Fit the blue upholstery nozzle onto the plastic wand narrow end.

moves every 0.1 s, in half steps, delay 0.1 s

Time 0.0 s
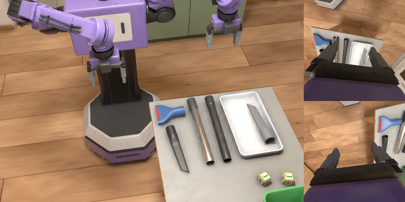C550 R457716456500600500599500513094e386669500 L561717502500600500599500513094e492651549

hold
B504500506
B514500520
L502502499 B526501538
R506504494 B536502554
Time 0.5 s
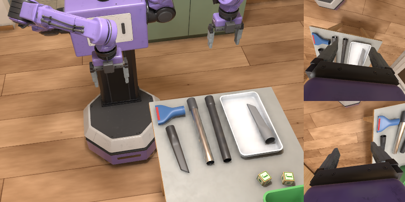C550 R463715453500600499598500518094e391669492 L565716504500600499598500518094e495651546

B542502562
L504502501 B542502561
B537502554
B527501540
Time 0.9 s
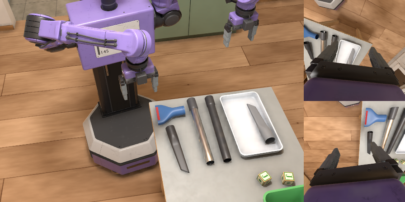C550 R490716441500600500594500535094e410669468 L581717509500600500594500535094e503651539

L497496503 B515500520
R495496504
R492496502 L494496500
hold
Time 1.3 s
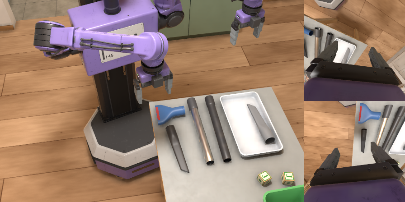C550 R495715439500600500592500538094e415669463 L584717510500600500592500539094e505651538

hold
hold
hold
hold
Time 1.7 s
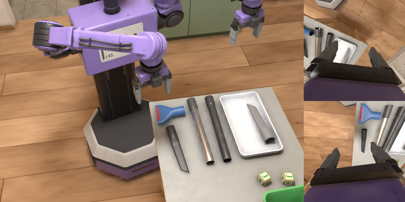C550 R495716439500600500592500538094e415669463 L584717510500600500592500538094e505651538

R502504506500508500460 L493504492500502500460
R510512512502516501460 L491512478500502500460
R519522519504528501460 L483520459498504499460
R523530526504538501489 L477526446498506499489
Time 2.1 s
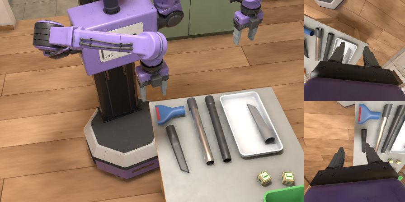C550 R495717440500600501594500533054e415669463 L583718508500600500593500538054e505651537

R526534530506546500500 L473530439496506499500
R526534532506548500500 L472530435498508499500e501502496
R526534532506548500500 L472532435498508499500e503500497
R529534533506548500500 L472532435496508499500e502502493
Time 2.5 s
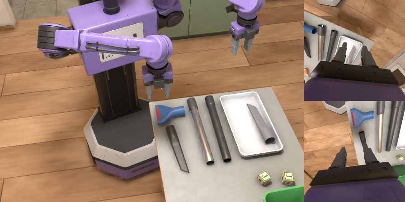C550 R500722445500600504600500508050e418671462 L578723498501600499594500534045e504652535

R529536533506548500500 L472532435496506499500
R529536533508548500500 L472530435496506499500e504504486
R528536531508546498500 L472530435496508499500e512502492
R528534531506546498500 L472532435496508499500e521498500
